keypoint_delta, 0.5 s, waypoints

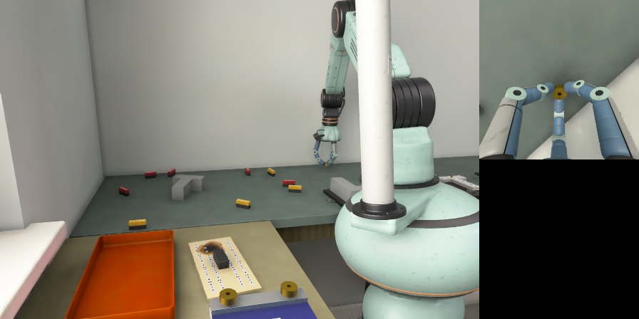R 348 351 1301, 0 100 0, -27 0 96, 18, tips 0 -17 145, 16 8 145, -15 8 145. Base. Camera 381, 0 25 97, 100 0 0

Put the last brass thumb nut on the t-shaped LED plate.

R571457459505500517499500484t500512494i484491491m516491491 B500500500
